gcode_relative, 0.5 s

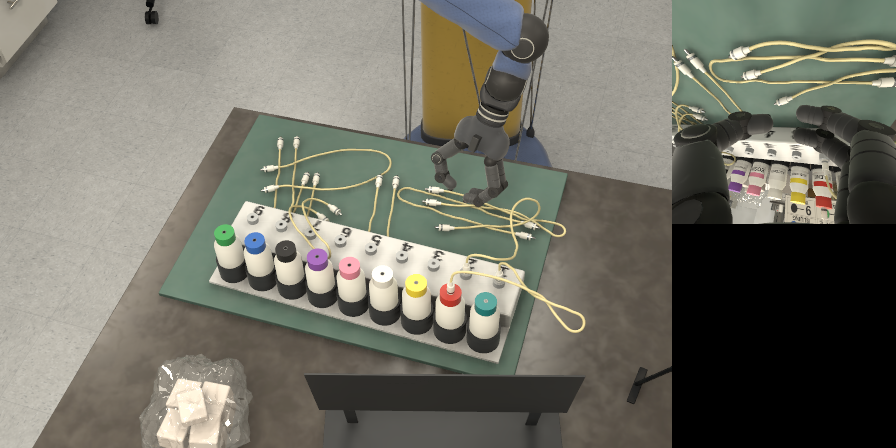R 839 -34 100, 29 -31 -91, 47 87 -14, 25, tips 0 -25 159, 15 23 160, -15 23 160. Base. Camera 2120 -37 1548, -63 -13 -77, -10 99 -8

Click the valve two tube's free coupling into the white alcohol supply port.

G91 G1 X4.5 Y-8.0 Z-2.5 A8.8 B3.7 C-42.8 S25.3
